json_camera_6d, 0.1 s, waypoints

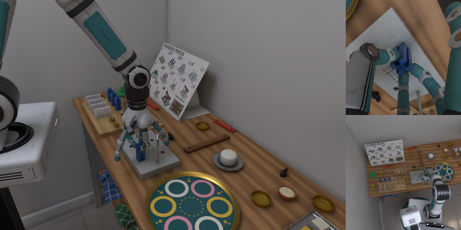R -114 104 853, -2 88 47, -50 -42 76, 23, tips 0 -23 146, 89 -29 145, 10 14 146, -10 14 146, -89 -29 145. Base. Camera 1416, 3 -87 -49
{"arm": {"position": [-0.114, 0.104, 0.853], "rotation": [-0.863, 0.222, -0.454, -0.505, -0.418, 0.755], "gripper": 0.023, "thumb": [0.000, -0.023, 0.146], "index": [0.089, -0.029, 0.145], "middle": [0.010, 0.014, 0.146], "ring": [-0.010, 0.014, 0.146], "little": [-0.089, -0.029, 0.145]}, "base": [0.000, 0.000, 0.000]}

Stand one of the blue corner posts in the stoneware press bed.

{"arm": {"position": [-0.114, 0.105, 0.853], "rotation": [-0.863, 0.221, -0.454, -0.504, -0.419, 0.755], "gripper": 0.027, "thumb": [0.000, -0.026, 0.146], "index": [0.089, -0.029, 0.145], "middle": [0.013, 0.017, 0.146], "ring": [-0.013, 0.017, 0.146], "little": [-0.089, -0.029, 0.145]}, "base": [0.000, -0.001, 0.000]}
